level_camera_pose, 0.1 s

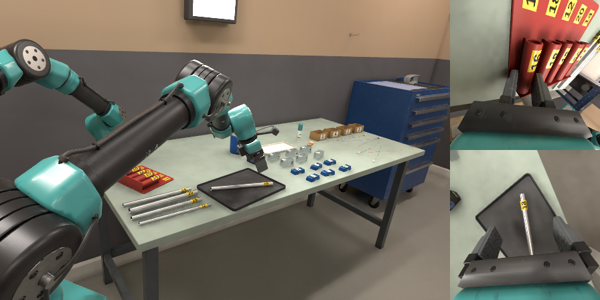R 149 447 1075, 41 90 16, 30 3 -95, 94. L -380 524 1109, 43 85 -31, 70 -53 -48, 28. Camera 562, 2 35 93, 100 -7 0
R537612519541590516530503405094 L405631527543585469570447452028

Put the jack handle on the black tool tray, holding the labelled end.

L402625529
